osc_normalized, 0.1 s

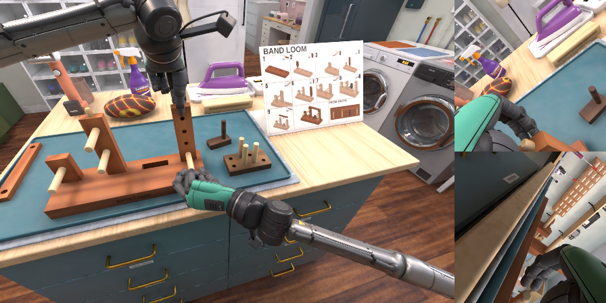R 486 49 60, 96 29 -6, -29 96 0, 24, tips 15 28 124, 24 66 125, 6 69 125, -10 42 57, -22 42 53. L 569 72 199, 0 -1 -100, -98 -21 0, 14, tips 14 -31 124, 23 -60 125, 5 -60 125, -10 -43 56, -22 -42 51. Base. Head -4 33. Camera 144 -6 417, 76 -6 -65, -7 -100 1

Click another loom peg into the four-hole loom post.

[-0.027, -0.031, 0.026, -0.020, 0.087, -0.001, 0.35, 0.000, 0.000, 0.000, 0.000, 0.000, 0.000, 0.000, -0.009, 0.002, 0.003, -0.007, 0.001, 0.003, -0.004, 0.009, 0.000, 0.000, 0.000, 0.000, 0.000, 0.000, 0.99, 0.000, 0.000, 0.000, 0.000, 0.000, 0.000, 0.000, 0.000, 0.000, 0.000, 0.000, 0.000, 0.000, 0.000, 0.000, 0.000, 0.000, 0.000, 0.000, 0.000]
